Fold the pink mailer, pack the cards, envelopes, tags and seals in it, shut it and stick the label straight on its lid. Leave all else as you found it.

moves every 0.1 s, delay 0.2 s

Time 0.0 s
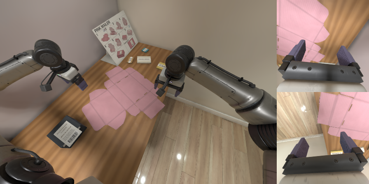C557 R536595319500600500409500543094e594560262 L420595327500600500410500543094e355565280 E526557

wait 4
R500501500e500498500 L500501500e501503501
Re501497500 Le500503500
hold
Re501496500 Le500502500
hold
Re501494500 Le500502500
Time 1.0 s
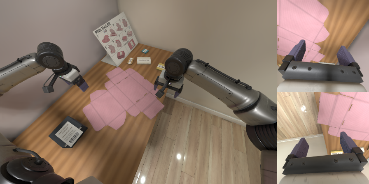C557 R536598319500600500409500542094e594562262 L420599327500600500410500543094e355569281 E526557

Re501495500 Le501503500
Re501492500 Le501501499
Re501493500 Le501500499
Re501493500 Le501498498
Re501493500 Le501497498
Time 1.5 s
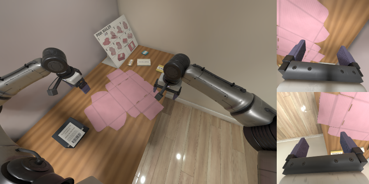C557 R536605319500600500409500543094e594565262 L420605326500600500410500543094e355576280 E526557

Re500492500 Le501495497
Re500492500 Le501495497
Re500491500 Le500492497
R500501500e500492499 L500501500e500492497
Re500491499 Le501492497
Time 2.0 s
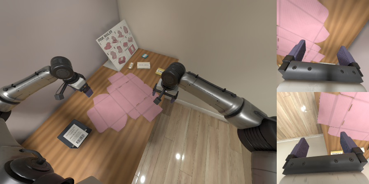C557 R536614319500600500409500543094e594570262 L420614327500600500410500543094e355583279 E526557

Re500490499 Le501490496
Re499490499 Le501489496
Re499490499 Le501488496
Re499490499 Le501488496
Re499489499 Le501488496
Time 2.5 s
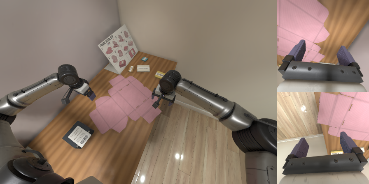C557 R536625319500600500409500543094e594576261 L420625327500600500410500543094e356589277 E526557

Re498489499 Le501488497
Re498490499 Le501488497
Re498491499 Le502489497
Re498490499 Le502490496
Re497490499 Le502489496
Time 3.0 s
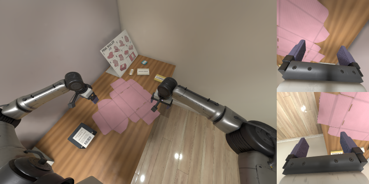C557 R536636319500600500410500543094e593582261 L420636327500600500410500543094e356594276 E526557

Re497490499 Le502489496
Re497490499 Le503489497
Re497489499 Le503490497
Re497490499 Le503490496
Re496490499 Le503490496
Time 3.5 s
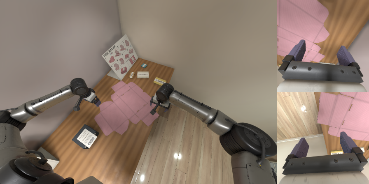C557 R536648319500600500409500543094e592588261 L420649327500600500410500543094e358600274 E526557

Re496490499 Le504490496
Re496489499 Le504490496
Re496489499 Le504490496
Re495490499 Le504490496
Re495490499 Le504490496
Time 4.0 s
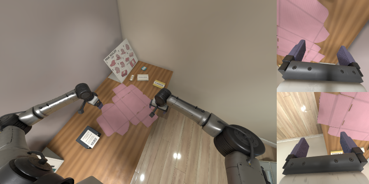C557 R536660319500600500409500542094e589594260 L420660327500600500409500543094e360606272 E526557

Re495490499 L500499500e505490497
Re495490499 Le505490497
R500499500e495490499 Le505490497
Re495491499 Le505491497
Re495492499 Le504492497
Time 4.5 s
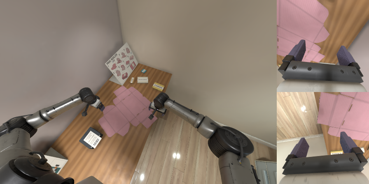C557 R536670319500600500409500542094e587600260 L420670327500600500410500543094e362612270 E526557

Re496493499 Le504493498
Re496494499 Le503494498
Re497494499 Le503495498
Re497495500 Le502495499
R500499500e498496499 Le502495499
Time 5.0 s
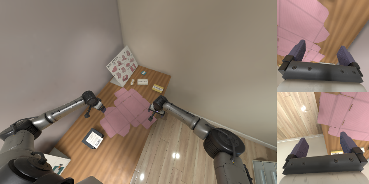C557 R536678318500600500409500543094e584604259 L420678327500600500410500543094e364616269 E526557

R500499500e498497499 L500499500
Re498497500
hold
L500499500
hold
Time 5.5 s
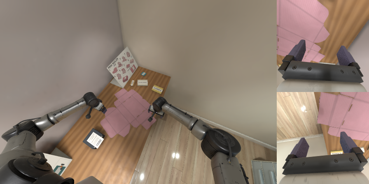C557 R536682319500600500409500543094e583606259 L420682327500600500410500543094e365618268 E526557

hold
hold
L501500499
L503504494500500501500
L507510484499500503500e502502497
L512517472499501504500e502503496
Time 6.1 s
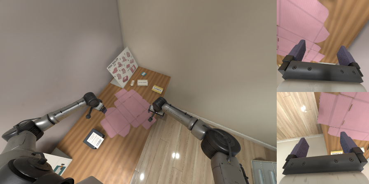C557 R536682319500600500409500543094e583606259 L421683326499600500410499543094e366619268 E526557

L517521462500501505500e502505495
L520525450500501505500e503508493
L523524440500501505500e503509491
L525522433501501503500e503510490
L526517428501501501500e503510489
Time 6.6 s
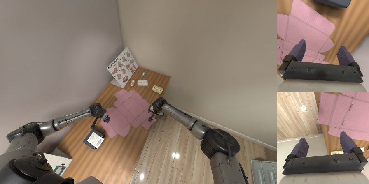C557 R536683319500600500410500543094e583606259 L428693307492600500410493544094e367622266 E526557

L526512425500501499500e503509489
L524505428500500497500e503508489
L521500433500499495500e502507489
L518495441499499494500e501506491
L514493452499499494500e501504493
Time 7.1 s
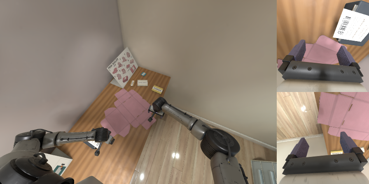C557 R536683319500600500410500543094e583606259 L443700267493600501411493544094e369628259 E526557

L510493465499499496500e501503495
L506496478499499497500e501502496
L503498490
hold
hold
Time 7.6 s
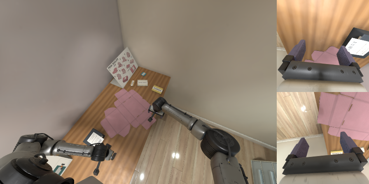C557 R536683319500600500409500543094e583606259 L448697250500600500410500543094e369629256 E526557

hold
R500500499
R501503495499500500500
R504509486497499499500
R507517473494497498500e508514488
R509524460492496498500e511521481
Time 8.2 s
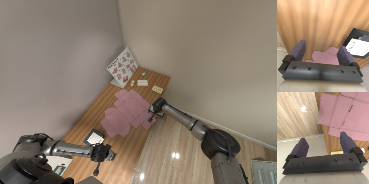C557 R537684316501600498409501542094e584607258 L448697250500600500410500543094e369629256 E526557

R511529447489495498500e514525474
R513531436487495497500e516527468
R514532424485493496500e518530462
R515531412484492496500e520531454
R516527405483491496500e519530447
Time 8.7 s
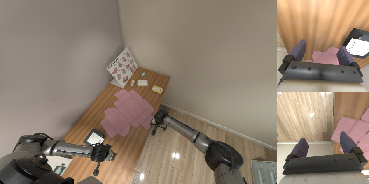C557 R543699287507597479406514532094e592620243 L448697250500600500410500543094e369629256 E526557

R516521399482491496500e518528442 L500500500
R513515397483491497500e517525437
R511508399486492498500e516520433
R507502408490494499500e514515432
R502498422496497501500e511509434
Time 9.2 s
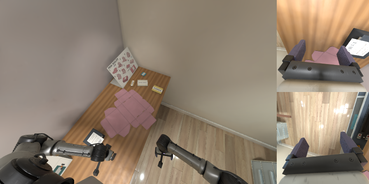C557 R551709235518587454404526510094e602634212 L448697250500600500410500543094e369629256 E526557

R497497439504502502500e509504436
R494495455511506502500e507498440
R492494471515509503500e505495446
R492492483518511504500e504492451
R494490492519511504500e504490456
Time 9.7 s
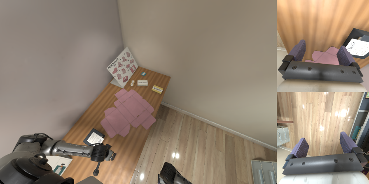C557 R550707206515590459404522515094e606636185 L448697250500600500410500543094e369629256 E526557

R495488497518510504500e503488462
R496487500517509504500e503487467
R498487501515508503500e503488473
R500487501512506502500e503489479
R500489502509504502500e502491485
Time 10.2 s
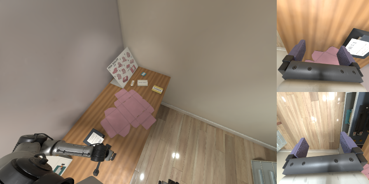C557 R547700203502600491408505539094e609629160 L448697250500600500410500543094e369629256 E526557

R500493501505502501500e501494490
R500497501503501500500
hold
hold
hold
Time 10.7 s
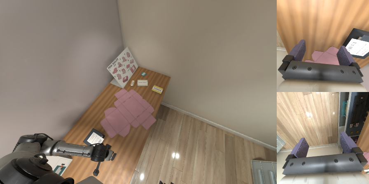C557 R547697204500600500409500543094e609627156 L448697250500600500410500543094e369629256 E526557

B500500499
B500500496
B501500492
B501500486
B502500481
B502500476
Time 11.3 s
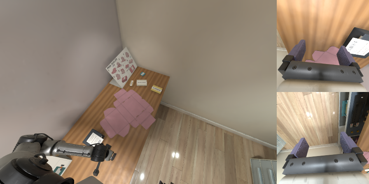C557 R547697203500600500409500542094e609627156 L448697250500600500410500543094e369629256 E526557

B503500472
B503500467
B504500462
B505501457
B506501453
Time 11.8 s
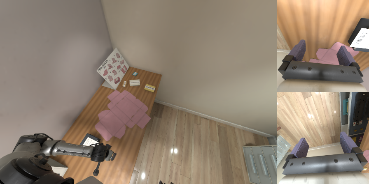C557 R547697204500600500409500542094e609627156 L448697250500600500410500543094e369629256 E526557

B506501449
B507501445
B508502441
B509503437
B509503434
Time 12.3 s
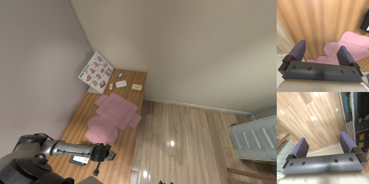C557 R547697203500600500409500542094e609627156 L448697250500600500410500543094e369629256 E526557

B510504430
B511505427
B512506425
B512507422
B513508420
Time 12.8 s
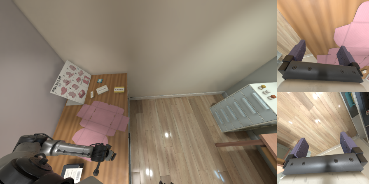C557 R547697204500600500409500542094e610626158 L448697250500600500410500543094e368629252 E526557

B513510417
B513511415
B513512414
B512513413
B512515411
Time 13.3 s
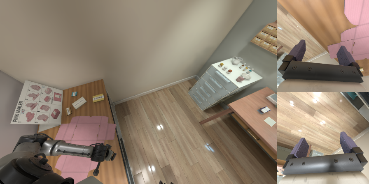C557 R547697204500600500409500542094e609627156 L448697250500600500410500543094e369629256 E526557

B511516411
B510517411
B509517411
B508517410
B507518410
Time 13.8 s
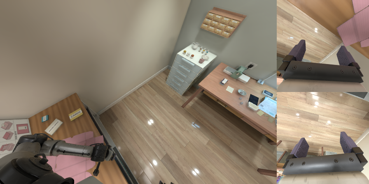C557 R547697204500600500409500542094e609626156 L448697250500600500410500543094e369629256 E526557

B505518411
B504519412
B503518414
B502517414
B500516417
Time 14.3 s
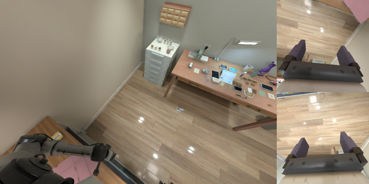C557 R547697203500600500409500542094e611626159 L448697250500600500410500543094e368629252 E526557

B499515419
B499515420
B498514423
B497513426
B497511429
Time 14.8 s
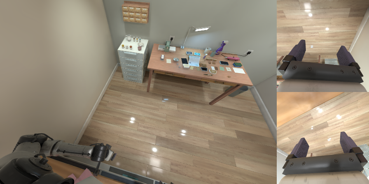C557 R547697204500600500409500542094e609627156 L448697250500600500410500543094e369629256 E526557

B497510432
B497509436
B497508439
B496506443
B496505447
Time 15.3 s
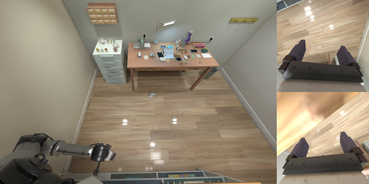C557 R547697204500600500409500542094e610627158 L448697250500600500410500543094e368629254 E526557

B497505452
B498505455
B498504460
B497502465
B498502469
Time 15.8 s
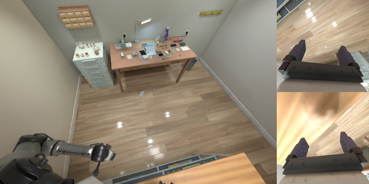C557 R547697204500600500409500542094e610627158 L448697250500600500410500543094e369629254 E526557

B499502474
B499502478
B499501484
B499500489
B499500494
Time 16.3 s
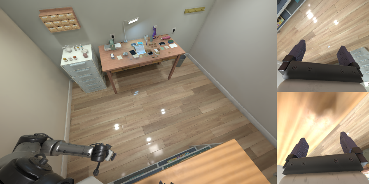C557 R547697203500600500409500542094e609627156 L448697250500600500410500543094e369629256 E526557

B500501497
B500501496
B499500492
B499500486
B499501481
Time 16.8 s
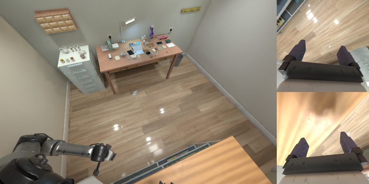C557 R547697204500600500409500542094e609627156 L448697250500600500410500543094e369629256 E526557

B499502476
B498502471
B497502466
B497503462
B496503458
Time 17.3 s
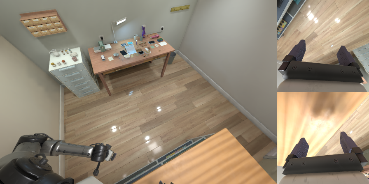C557 R547697204500600500409500542094e609627156 L448697250500600500410500543094e369629256 E526557

B495503453
B495504449
B495504445
B493504441
B492504437
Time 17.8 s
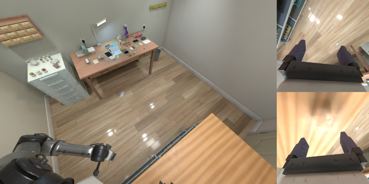C557 R547697204500600500409500542094e609627156 L448697250500600500410500543094e369629256 E526557

B491505434
B490505430
B488504427
B487503424
R500500499 B486504422
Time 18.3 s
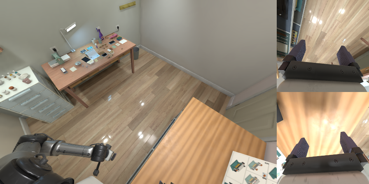C557 R547697204500600500409500542094e611627160 L448697250500600500410500543094e368629254 E526557

B486503420
B484502417
B483501416
B482501414
B482499413
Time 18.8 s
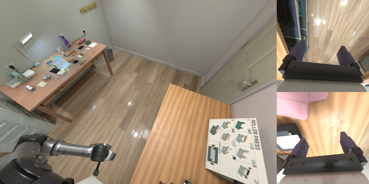C557 R547697203500600500409500542094e609626156 L448697250500600500410500543094e369629256 E526557

B482498411
B481497410
B481495410
B481494410
B482493410
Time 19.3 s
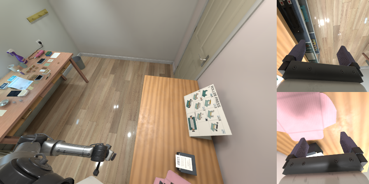C557 R547697203500600500409500542094e611626161 L448697250500600500410500543094e368629253 E526557

B483492411
B484491411
B484490412
B486489414
B487489414
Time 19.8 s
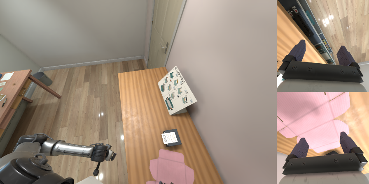C557 R547697203500600500409500542094e610626161 L448697250500600500410500543094e367629253 E526557

B488489416
B489489418
B491489421
B493489424
B494489426
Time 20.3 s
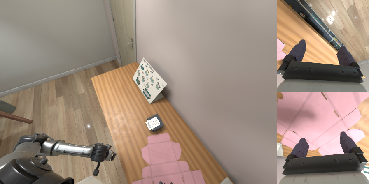C557 R547697203500600500409500542094e610626160 L448697250500600500410500543094e367629254 E526557

B494490429
B495491432
B496491436
B497492440
B498493443
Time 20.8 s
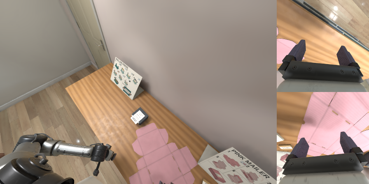C557 R547697203500600500409500542094e610626159 L448697250500600500410500543094e368629254 E526557

B499494447
B499494451
B499495456
B499496460
B499497465
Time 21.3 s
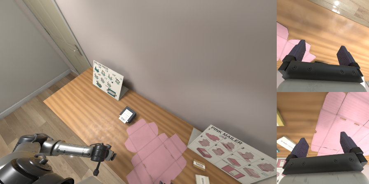C557 R547697203500600500409500542094e609626156 L448697250500600500410500543094e369629256 E526557

B500497470
B500497475
B500498479
B500499484
B500499489
